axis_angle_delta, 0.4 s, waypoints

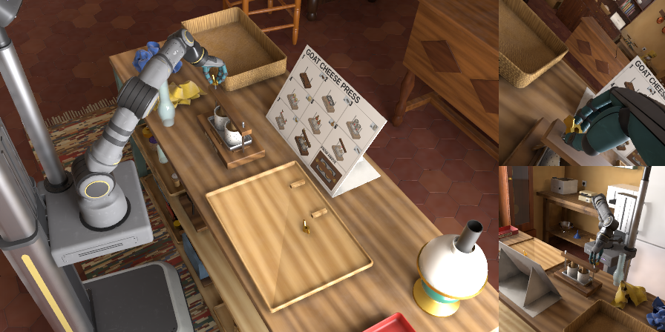R 487 322 982, 1 0 -100, 100 8 1, 12, tips 14 26 104, 18 50 105, 4 51 105. Camera 149 -1021 2084, 22 63 -74, 95 -32 1

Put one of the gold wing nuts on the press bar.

position: 0.0 0.0 -1.1; gripper: 0.0; thumb: 0.1 0.9 -0.3; index: -0.1 -0.6 -0.2; middle: 0.0 -0.4 -0.1
